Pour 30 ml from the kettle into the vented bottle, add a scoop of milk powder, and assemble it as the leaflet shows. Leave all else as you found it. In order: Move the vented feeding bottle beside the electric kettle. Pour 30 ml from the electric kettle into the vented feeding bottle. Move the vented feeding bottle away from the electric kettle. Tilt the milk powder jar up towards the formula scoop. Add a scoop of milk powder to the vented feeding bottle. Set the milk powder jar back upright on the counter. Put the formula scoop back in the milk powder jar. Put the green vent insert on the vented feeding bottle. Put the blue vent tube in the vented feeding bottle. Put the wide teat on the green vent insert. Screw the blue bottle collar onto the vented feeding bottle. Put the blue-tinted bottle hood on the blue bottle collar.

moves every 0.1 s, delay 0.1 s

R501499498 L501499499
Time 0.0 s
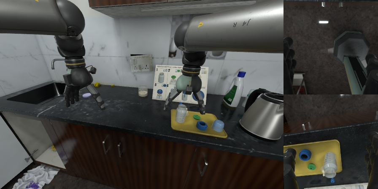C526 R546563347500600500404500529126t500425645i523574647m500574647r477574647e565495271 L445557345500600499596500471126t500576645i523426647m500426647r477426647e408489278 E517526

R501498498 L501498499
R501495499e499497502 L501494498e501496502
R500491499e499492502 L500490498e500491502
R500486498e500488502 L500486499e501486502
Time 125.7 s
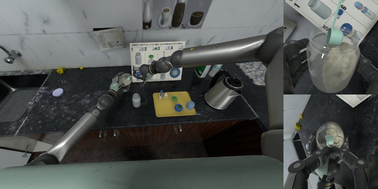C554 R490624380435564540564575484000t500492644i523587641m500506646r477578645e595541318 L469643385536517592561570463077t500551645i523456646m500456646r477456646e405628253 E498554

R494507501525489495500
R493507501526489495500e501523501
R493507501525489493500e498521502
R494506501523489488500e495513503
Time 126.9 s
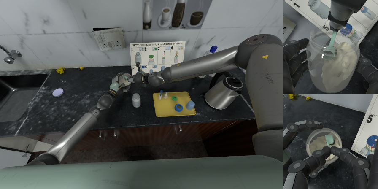C554 R482631383440555558570502571000t500492644i523587641m500506646r477578645e583543322 L469643385536517592561570463077t500551645i523456646m500456646r477456646e405628253 E498554

R497500501487489481500
R498500500481491487500
R499499500477497494500
R500498499476505503500
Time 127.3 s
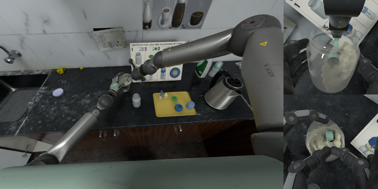C554 R481632383448576538560501580000t500492644i523587641m500506646r477578645e574536323 L469643385536517592561570463077t500551645i523456646m500456646r477457646e405628253 E498554

R500499498477512508500
R501499498479516509500
R500498499481518509500
R500499499481519510500
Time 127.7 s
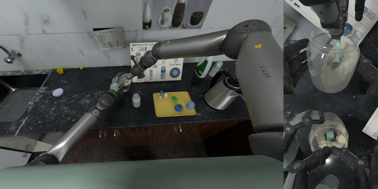C554 R481632383444581518571536561000t500492644i523587641m500506646r477578645e574541324 L469643385536517592561570463077t500551645i523456646m500456646r477457646e405628252 E498554

R500499498481519510500
R502499499482519510500
R501499499483519511500
R501500499482519511500
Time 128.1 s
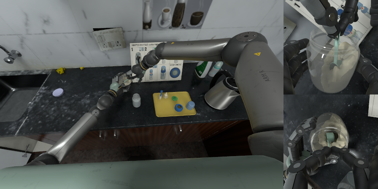C554 R481632383437577513576557530000t500492644i523587641m500506646r477578645e578547324 L469643385536517592561570463077t500551645i523456646m500456646r477457646e405628252 E498554

R502499498483519512500
R503499498487520514500
R504499497490519515500
R505498496493519516500
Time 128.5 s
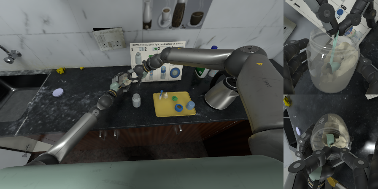C554 R481632382427566517565575488000t500492644i523587641m500506646r477578645e589560320 L469643385536517592561570463077t500551645i523456646m500456646r477457646e405628252 E498554

R506497496497516514500
R508495495502511507500
R508493495505506501500
R507492496506504498500
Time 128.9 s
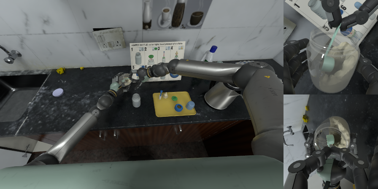C554 R484631382422555530548583474000t500492644i523587641m500506646r477578645e597566316 L469643385536517592561570463077t500551645i523456646m500456646r477457646e404628253 E498554

R508494496506504498500
R507494496505503498500
R505496497503502499500
R502497498
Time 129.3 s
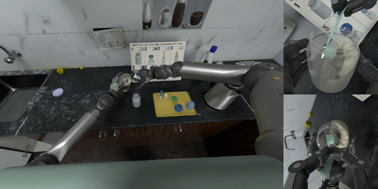C554 R487628381426554539549584478000t500492644i523587641m500506646r477578645e602565314 L469643385536517592561570463077t500551645i523456646m500456646r477457646e405628253 E498554

hold
hold
hold
R501499498
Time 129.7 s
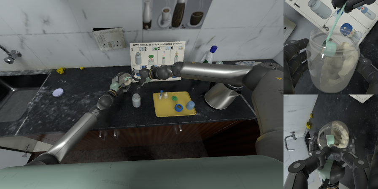C554 R488628380426554540549584478000t500492644i523587641m500506646r477578645e603565313 L469643385536517592561570463077t500551645i523456646m500456646r477457646e405628253 E498554

R504498497501500501500
R507497497501500502500e506498497
R510495495501500503500
R512494494502500504500
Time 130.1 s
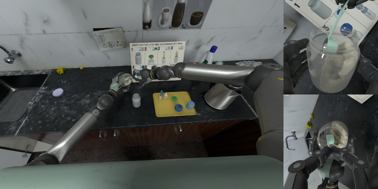C554 R490627380425552541548585479000t500492644i523587641m500506646r477578645e606564312 L469643385536517592561570463077t500551645i523456646m500456646r477457646e405628253 E498554

R513494494503500505500
R514494493502500505500
R516494493503500506500
R517495491503500508500
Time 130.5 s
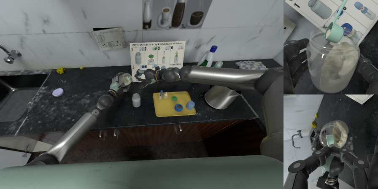C554 R495625378422546543542589482000t500492644i523587641m500506646r477578645e611565308 L469642385536517592561570463077t500551645i523456646m500456646r477457646e405628253 E498554

R516498484502500506500
R512499478502500504500
R509500473
R507501471
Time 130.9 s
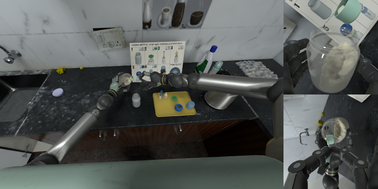C554 R502624370418537544534593485000t500492644i523587641m500506646r477578645e621568298 L469642385536517592561570463077t500551645i523456646m500456646r477457646e404628253 E498554

R507502470500500501500
R507502471
R507502470
R507502470e511498486
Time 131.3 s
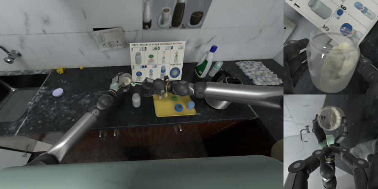C554 R505624359418536545533593485000t500492644i523587641m500506646r477578645e626569293 L469642385536517592561570463077t500551645i523456646m500456646r477457646e405628253 E498554

R507502471501499501500
R506504474
R503509483
R501510492
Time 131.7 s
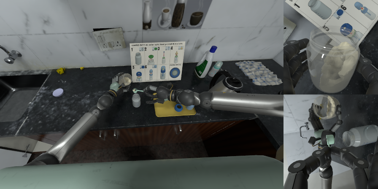C554 R508627347418536544533593486000t500492644i523587641m500506646r477578645e631570286 L469643385536517592561570463077t500551645i523456646m500456646r477457646e405628253 E498554

R500508497
hold
hold
hold
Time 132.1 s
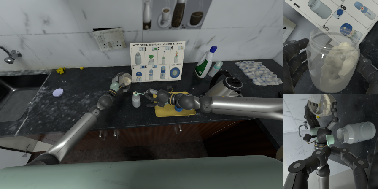C554 R508630345418536544533593486000t500492644i523587641m500506646r477578645e631571285 L469643385536517592561570463077t500551645i523456646m500456646r477457646e405628253 E498554

hold
hold
hold
R500491499 L499495495498500496500
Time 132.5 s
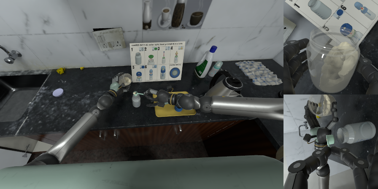C554 R508630345418536544533593486000t500492644i523587641m500506646r477578645e631571286 L469643385536517592561570463077t500551645i523456646m500456646r477457646e405628253 E498554

R499484500 L499491490496500492500
R497484506 L500488487495500488500e494499493
R495488513 L501489487494500486500e495500493
R494492517 L502495491494500485500e500502494
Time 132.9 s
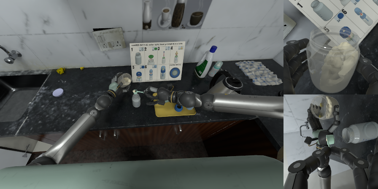C554 R508624347418535544533593486000t500492644i523587641m500506646r477578645e630569287 L469639382538518591570559459077t500551645i523456646m500456646r477457646e402628250 E498554

R493493519 L503500495494500484500e504503496
R493493519 L506502496494500484500
R493493519 L506501497494500485500
R493493518 L505501496495500488500
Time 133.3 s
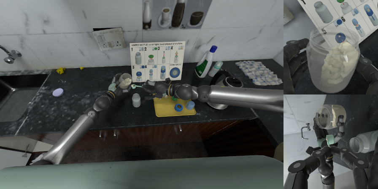C554 R505622355418535544533593486000t500492644i523587641m500506646r477578645e628568291 L470639380542517589580539455077t500551645i523456646m500456646r477457646e404629248 E498554

R493493519e489494515 L503501497496500490500
R493493519e489495514
R493492519
R493493518500500499500 L498498500501500504500
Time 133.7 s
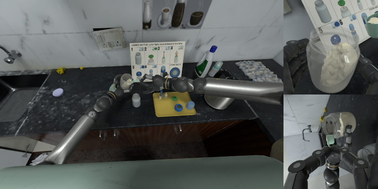C554 R502619364417535544533593486000t500492644i523587641m500506646r477578645e624567296 L472640379544516588585525453077t500551645i523456646m500456646r477456646e406630247 E498554

R492494517499500498500 L497497500503500508500
R488496512498500495500 L495496500505500512500
R485498508497500491500 L494496501507500515500
R484499507498500489500 L494495501507500516500
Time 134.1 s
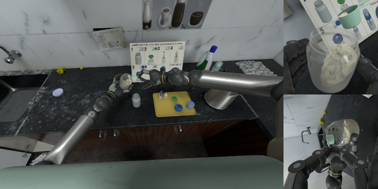C554 R497617372419541543538591484000t500492644i523587641m500506646r477578645e616563304 L470639379542517589580539455077t500551645i523456646m500456646r477457646e404629248 E498554

R484500505502499489500 L494496501507500516500
R485502504510496489500 L495494501507500516500
R487505504518493489500 L496494501507500515500
R488505504522491489500e485500510 L496495501506500513500
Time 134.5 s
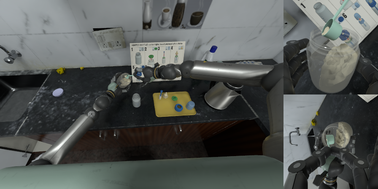C554 R492618374425550543551585490000t500492644i523587641m500506646r477578645e611560309 L469638380538518591569559459077t500551645i523456646m500456646r477457646e402628249 E498554

R488506503523491489500e486501509 L497496500504500510500
R488505503523491488500e486499509 L499497499502500505500
R490505502522491487500t500518490m500473484e485499509
R491503502521490485500e485495509
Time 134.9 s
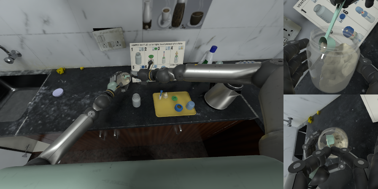C554 R486621376427547550564572526000t500492644i523587641m500506646r477578645e605560313 L467636381536518592559571463077t500551645i523456646m500456646r477457646e401627249 E498554

R492502501520490483500e485491509
R493501501520491482500e485487509
R493502501520491482500
R493502501518490481500 L500499499
